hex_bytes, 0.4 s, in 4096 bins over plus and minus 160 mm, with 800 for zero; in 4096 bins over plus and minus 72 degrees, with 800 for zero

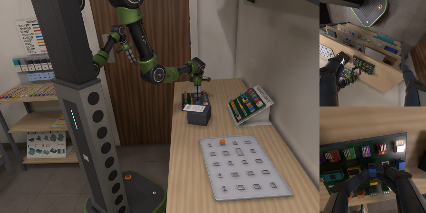R 188 626 1372, -2 100 -6, -13 -6 -99, 12, tips 0 -15 145, 12 13 146, -12 14 146. L -222 408 1569, 36 88 -31, -6 36 93, 126, tips 0 75 145, 12 -74 147, -12 -74 147. Base. Camera 679, -4 44 90, 99 10 0

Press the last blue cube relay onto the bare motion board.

8037F889C800800800FFF8008128008007F07FC8008008008047FE7FE800800800000800800800800800800800800800800800800
